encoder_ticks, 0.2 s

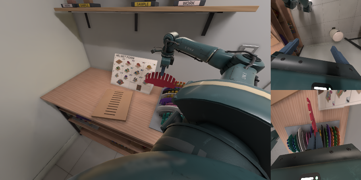R joints 91 95 -82 95 -91 95 -29, 349 -571 264, 6 -4 -100, 47 -88 6, 3. L joints 168 73 -125 119 -51 115 -131, 271 330 457, 1 0 -100, 0 100 0, 110. Torso joints 468. Base. Head -45 41. Camera 89 -60 585, 54 -54 -65, -71 -71 0
3083,3133,1113,3124,1008,3132,1720,3,3962,2876,630,3407,1467,3357,555,110,468,0,0,2048,1537,2509

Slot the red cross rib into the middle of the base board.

3069,3081,1125,3175,1028,3129,1804,0,3962,2876,630,3407,1467,3357,555,110,468,0,0,2048,1537,2509
